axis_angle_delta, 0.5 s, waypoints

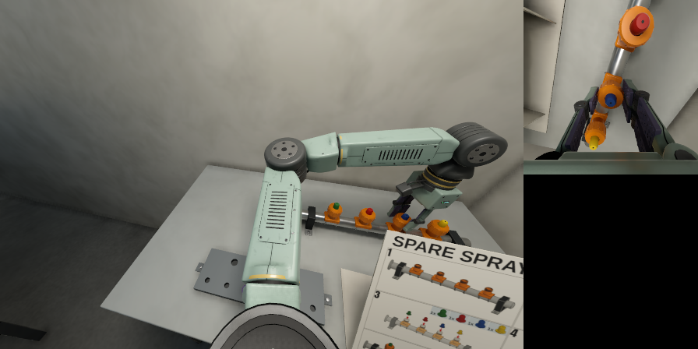R 599 -348 109, 0 1 -100, 97 24 0, 38. Base. Camera 239 13 533, 75 11 -65, 15 -99 0

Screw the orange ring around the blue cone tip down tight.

position: 0.1 0.0 -0.1; rotation: 0.01 -0.08 1.00 6.4; gripper: 4.9
base: 0.0 0.0 0.0
